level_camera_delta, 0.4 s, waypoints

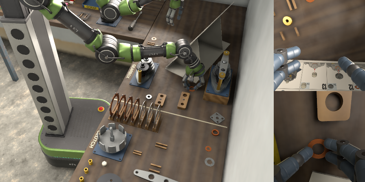R 268 1026 1009, -1 100 0, -96 -1 27, 17, tips 0 -19 146, 12 16 147, -12 16 147. L 205 882 1395, 0 100 0, 65 0 76, 57, tips 0 38 146, 12 -37 146, -12 -37 146. Base. Camera 1863, -1 72 69, 100 1 0

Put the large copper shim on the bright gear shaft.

R500493500500501499485t500509497i500493497m500492497 L500500501500500500501t500500500i500499500m500499500 B500500500
